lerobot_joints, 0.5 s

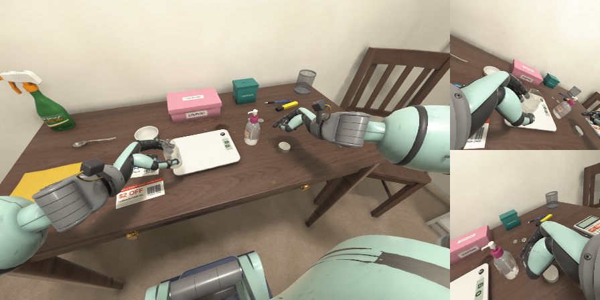R joints 45 88 -61 135 22 -44 134, 502 -309 97, 48 59 -64, 77 -64 -1, 0, tips 21 44 80, 17 47 124, 6 43 75, -10 40 66. L joints 51 55 -70 139 12 -47 132, 452 29 113, 15 -89 -43, -99 -17 1, 34, tips 15 -20 124, 24 -69 125, 6 -70 125, -10 -43 56. Torso joints 262. Camera 124 -23 447, 66 -20 -72, -28 -96 0
{"right_j1.pos": 45.1, "right_j2.pos": 88.3, "right_j3.pos": -60.5, "right_j4.pos": 134.9, "right_j5.pos": 22.5, "right_j6.pos": -43.6, "right_j7.pos": 134.4, "right_grip.pos": 0, "right_thumb_x.pos": 21.4, "right_thumb_y.pos": 44.2, "right_thumb_z.pos": 80.4, "right_index_x.pos": 17.3, "right_index_y.pos": 47.5, "right_index_z.pos": 124.4, "right_middle_x.pos": 5.8, "right_middle_y.pos": 43.4, "right_middle_z.pos": 74.9, "right_ring_x.pos": -10.1, "right_ring_y.pos": 39.8, "right_ring_z.pos": 65.9, "left_j1.pos": 50.8, "left_j2.pos": 54.7, "left_j3.pos": -70.2, "left_j4.pos": 139.3, "left_j5.pos": 11.9, "left_j6.pos": -46.9, "left_j7.pos": 132.0, "left_grip.pos": 36, "left_thumb_x.pos": 15.5, "left_thumb_y.pos": -20.3, "left_thumb_z.pos": 124.4, "left_index_x.pos": 24.3, "left_index_y.pos": -69.2, "left_index_z.pos": 125.5, "left_middle_x.pos": 5.7, "left_middle_y.pos": -70.0, "left_middle_z.pos": 125.1, "left_ring_x.pos": -10.1, "left_ring_y.pos": -43.3, "left_ring_z.pos": 56.1, "t1.pos": 261.6}

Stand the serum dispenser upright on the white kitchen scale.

{"right_j1.pos": 45.1, "right_j2.pos": 88.3, "right_j3.pos": -60.5, "right_j4.pos": 134.9, "right_j5.pos": 22.5, "right_j6.pos": -43.6, "right_j7.pos": 134.4, "right_grip.pos": 0, "right_thumb_x.pos": 21.2, "right_thumb_y.pos": 44.7, "right_thumb_z.pos": 80.6, "right_index_x.pos": 17.1, "right_index_y.pos": 47.1, "right_index_z.pos": 124.6, "right_middle_x.pos": 5.8, "right_middle_y.pos": 43.4, "right_middle_z.pos": 74.8, "right_ring_x.pos": -10.1, "right_ring_y.pos": 39.8, "right_ring_z.pos": 65.8, "left_j1.pos": 45.1, "left_j2.pos": 55.2, "left_j3.pos": -70.0, "left_j4.pos": 137.8, "left_j5.pos": 5.7, "left_j6.pos": -44.1, "left_j7.pos": 133.3, "left_grip.pos": 21, "left_thumb_x.pos": 16.4, "left_thumb_y.pos": -39.6, "left_thumb_z.pos": 120.3, "left_index_x.pos": 23.1, "left_index_y.pos": -60.5, "left_index_z.pos": 123.3, "left_middle_x.pos": 5.5, "left_middle_y.pos": -59.3, "left_middle_z.pos": 121.4, "left_ring_x.pos": -10.1, "left_ring_y.pos": -43.4, "left_ring_z.pos": 56.1, "t1.pos": 261.5}
